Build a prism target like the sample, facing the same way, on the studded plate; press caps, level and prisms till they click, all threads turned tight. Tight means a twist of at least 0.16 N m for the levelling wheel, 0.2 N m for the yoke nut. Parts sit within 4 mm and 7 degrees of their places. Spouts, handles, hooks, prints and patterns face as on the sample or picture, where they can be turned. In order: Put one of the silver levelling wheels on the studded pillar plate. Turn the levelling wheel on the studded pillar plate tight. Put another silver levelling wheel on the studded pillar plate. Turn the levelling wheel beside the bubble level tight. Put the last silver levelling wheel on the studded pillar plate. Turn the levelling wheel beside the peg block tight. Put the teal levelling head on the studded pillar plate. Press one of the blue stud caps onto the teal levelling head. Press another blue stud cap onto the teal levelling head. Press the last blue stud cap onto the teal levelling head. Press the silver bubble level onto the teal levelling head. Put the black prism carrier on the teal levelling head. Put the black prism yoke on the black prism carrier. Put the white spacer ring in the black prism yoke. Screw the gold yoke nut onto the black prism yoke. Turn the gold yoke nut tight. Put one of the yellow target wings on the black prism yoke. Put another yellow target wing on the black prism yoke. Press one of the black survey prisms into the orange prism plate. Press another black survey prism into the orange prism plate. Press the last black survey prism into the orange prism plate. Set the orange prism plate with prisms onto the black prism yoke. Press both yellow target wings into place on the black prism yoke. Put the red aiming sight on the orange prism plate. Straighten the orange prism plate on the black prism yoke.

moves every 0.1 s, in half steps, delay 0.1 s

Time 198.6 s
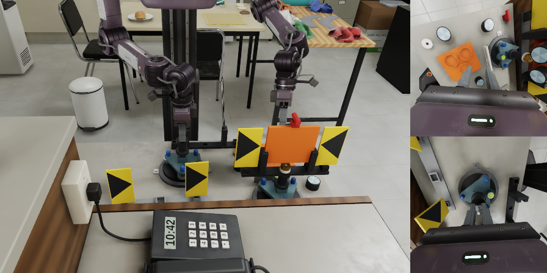C536 R487657463500600500494500600013e426599527 L570652474502594466470468410032e561581576

hold
R499510502
R497520503
R497518503
R499510502
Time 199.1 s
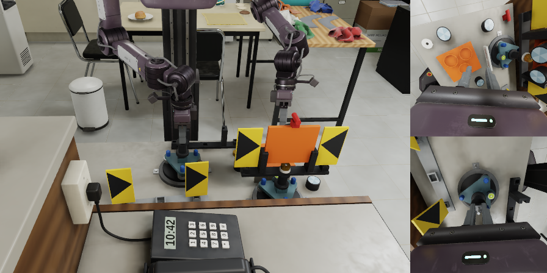C536 R487660463500600500494500600013e425599526 L570652474502594466470468410032e561581576

R500504502
hold
R499502502
hold
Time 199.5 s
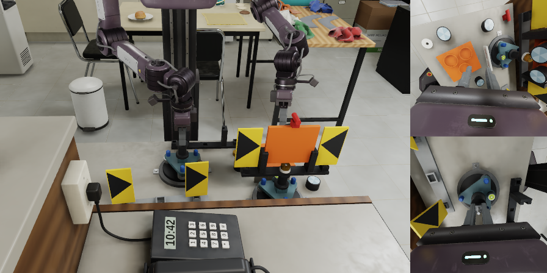C536 R487661463500600500494500600013e424599526 L570652474502594466470468410032e561581576

R499502502500500500512
hold
hold
hold
hold
